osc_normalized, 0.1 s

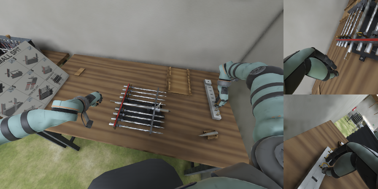R 367 -571 52, 0 0 -100, -91 42 0, 14, tips 12 26 105, 18 53 105, 3 53 105. L 476 97 141, 35 5 -93, -70 67 -23, 3, tips 13 -32 105, 18 -47 105, 3 -47 105. Base. Camera 111 -22 613, 60 -17 -78, -25 -97 2

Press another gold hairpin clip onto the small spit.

[0.000, 0.000, 0.000, 0.000, 0.000, 0.000, 0.75, 0.000, 0.024, 0.000, 0.000, -0.018, 0.000, 0.000, -0.016, 0.000, 0.000, 0.000, 0.000, 0.000, 0.000, 0.000, 0.92, 0.000, 0.000, 0.000, 0.000, 0.000, 0.000, 0.000, 0.000, 0.000, 0.000, 0.000, 0.000]
